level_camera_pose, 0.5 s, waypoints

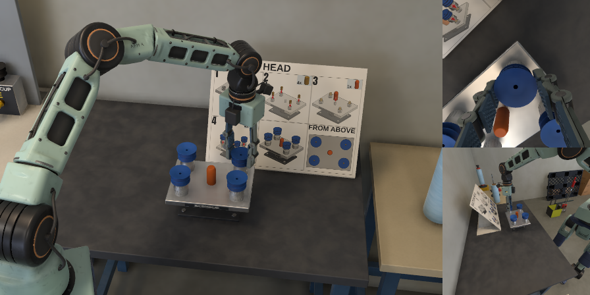R 50 970 1130, 0 100 -1, 83 -1 -56, 49. Base. Camera 1930, 0 64 77, 100 0 0
R513742533500600499583499444049 B500500500

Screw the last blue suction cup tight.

R513742533500600499583499444064
